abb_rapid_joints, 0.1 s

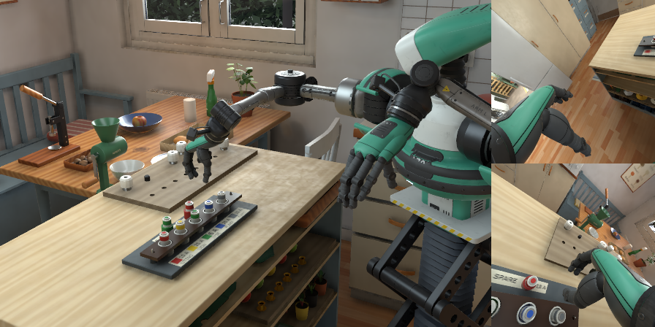R joints 96 74 -89 104 -126 101 -79, 485 -451 112, -2 -1 -100, 26 -97 0, 35, tips 15 22 124, 24 71 125, 6 72 125, -10 40 65, -21 39 59. L joints 108 58 -67 121 80 -98 60, 443 171 298, 0 0 -100, -100 0 0, 96, tips 15 12 123, 21 -106 124, 4 -106 125, -13 -107 122, -28 -104 102. Torso joints 261. Base. Camera 1123 884 747, -47 -80 -38, -86 52 -2
T_ROB_R: MoveAbsJ [96.2,73.6,-89.1,104.2,-125.7,101.4,-78.8], vmax, fine, tool0;
T_ROB_R: g_MoveTo 34.8;
T_ROB_R: Set_thumb [15.2,21.8,123.8];
T_ROB_R: Set_index [23.7,71.2,124.9];
T_ROB_R: Set_middle [6.1,72.0,124.6];
T_ROB_R: Set_ring [-10.0,39.9,65.3];
T_ROB_R: Set_little [-21.4,39.1,59.1];
T_ROB_L: MoveAbsJ [108.3,57.9,-67.4,121.4,79.6,-97.7,60.3], vmax, fine, tool0;
T_ROB_L: g_MoveTo 96.0;
T_ROB_L: Set_thumb [15.1,12.0,123.1];
T_ROB_L: Set_index [21.1,-105.7,124.2];
T_ROB_L: Set_middle [4.0,-106.2,125.3];
T_ROB_L: Set_ring [-12.5,-106.9,121.5];
T_ROB_L: Set_little [-28.1,-104.4,102.2];
Set_torso [261.4];
Set_base [0.0,0.0,0.0];

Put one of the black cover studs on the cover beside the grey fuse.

T_ROB_R: MoveAbsJ [95.7,80.6,-88.2,105.1,-125.8,101.3,-79.7], vmax, fine, tool0;
T_ROB_R: g_MoveTo 31.0;
T_ROB_R: Set_thumb [15.7,26.7,123.4];
T_ROB_R: Set_index [23.3,68.6,125.0];
T_ROB_R: Set_middle [6.1,69.8,124.8];
T_ROB_R: Set_ring [-9.5,39.9,65.2];
T_ROB_R: Set_little [-20.4,39.0,58.7];
Set_base [0.0,-0.1,0.0];
